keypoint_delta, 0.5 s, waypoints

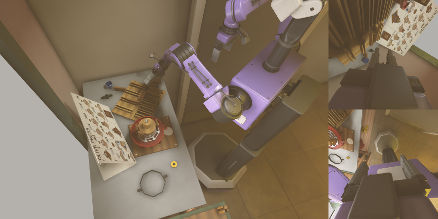R 276 653 701, 0 100 0, 70 0 71, 94. L -86 946 761, -68 42 -60, -13 -88 -46, 24. Base. Camera 1085, 2 86 52, 100 -2 0

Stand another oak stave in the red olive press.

R500500500 L512505513484499518495501508 B500500500
